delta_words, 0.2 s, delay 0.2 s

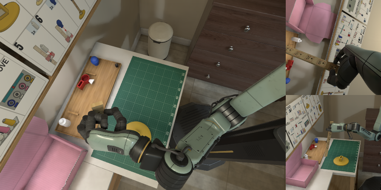R -138 456 122, -38 31 87, -92 -21 -33, 12, tips 23 35 129, 23 78 131, 8 54 76, -14 52 67. Base. Camera 810, -1 94 35, 100 1 0

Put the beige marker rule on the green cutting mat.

R right 33 up 15 near 14 tipaway 4 ccw 17 tipright 2 close 12t501510496i501491496m500499501r500499500 B500500500
